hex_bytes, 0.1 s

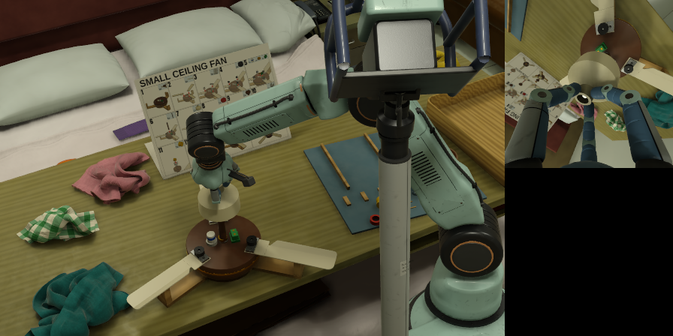R -141 1034 1138, -1 92 40, -84 21 -50, 22, tips 0 -22 146, 10 6 142, -19 11 146. Base. Camera 1290, -4 65 76, 100 6 0

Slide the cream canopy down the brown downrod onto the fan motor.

81F814868800800800F4A80080080082482580C800800800800800800
